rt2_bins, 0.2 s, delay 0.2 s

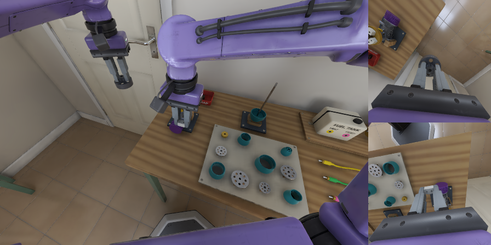R 391 -36 147, -1 0 -100, 43 90 0, 21. L 554 147 210, 0 0 -100, 0 100 0, 21. Base. Head -7 50. Camera 127 -9 455, 64 -8 -77, -12 -99 0

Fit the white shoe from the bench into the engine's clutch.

0 154 121 135 128 129 75 255 128 128 128 128 128 128 255 128 128 128 128 128
